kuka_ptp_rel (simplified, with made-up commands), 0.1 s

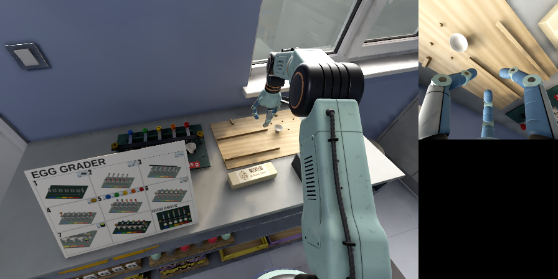R joints 19 51 60 2 65 -121, 610 -208 116, -1 1 -100, -20 98 1, 48, tips 0 -32 147, 27 16 147, -28 16 147. Torso joints 313. Base. Head -15 48. Camera 45 190 704, 65 -17 -74, -26 -97 0

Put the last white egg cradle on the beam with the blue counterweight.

PTP_REL {A1 1.87, A2 2.34, A3 -4.07, A4 0.03, A5 1.67, A6 0.03}
GRIP(48.1)
